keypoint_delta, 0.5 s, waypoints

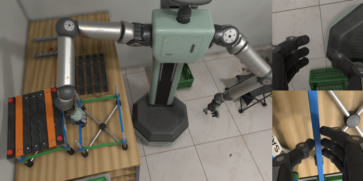R -314 1088 485, 7 100 2, 98 -8 17, 9, tips 0 -14 145, 23 13 147, 0 13 146, -23 13 147. L 586 1516 757, 0 100 0, -100 0 1, 30, tips 0 25 145, 23 -23 146, 0 -23 146, -23 -23 146. Base. Camera 2050, 0 84 54, 100 0 0

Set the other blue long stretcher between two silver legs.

R501470500487501498511499502t500493500i500507500m500506500r500507500 L500500500504500500495500500t500500499i500500500m500500500r500500500 B500500500
